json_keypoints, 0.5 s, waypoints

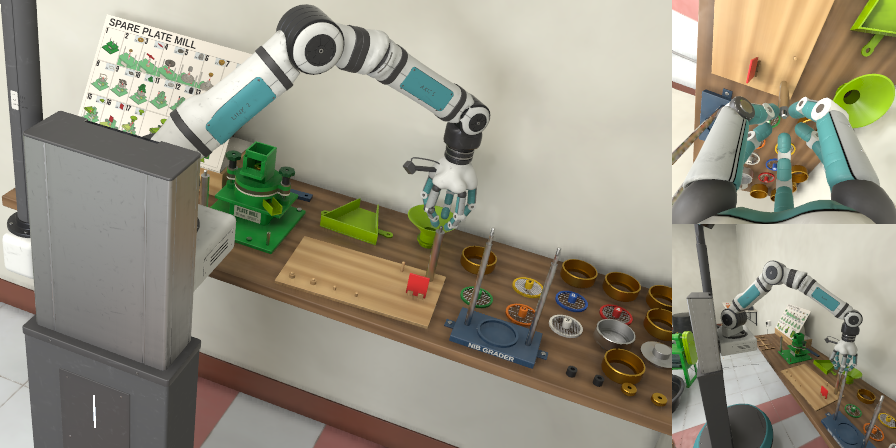R 491 -456 175, 0 0 -100, 86 -51 0, 30, tips 0 -23 146, 22 -7 147, 13 18 147, -13 19 146, -22 -8 147. Base. Camera -1106 -655 1119, 82 22 -53, 34 -93 13
{"arm": {"points": [490.8, -456.5, 295.2, 469.4, -443.7, 175.2, 512.1, -469.1, 175.2], "thumb": [0.0, -22.9, 146.4], "index": [22.0, -7.3, 146.9], "middle": [13.2, 18.5, 146.8], "ring": [-13.2, 18.9, 146.4], "little": [-22.4, -7.6, 146.7]}, "base": [0.0, 0.0, 0.000]}

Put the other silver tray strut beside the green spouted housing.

{"arm": {"points": [491.2, -456.7, 243.2, 469.8, -443.8, 123.3, 512.7, -469.3, 123.2], "index": [21.9, -7.4, 146.9], "middle": [13.5, 18.9, 146.9], "ring": [-13.0, 18.9, 146.5], "little": [-22.3, -7.7, 146.8]}, "base": [-0.2, -0.2, 0.000]}
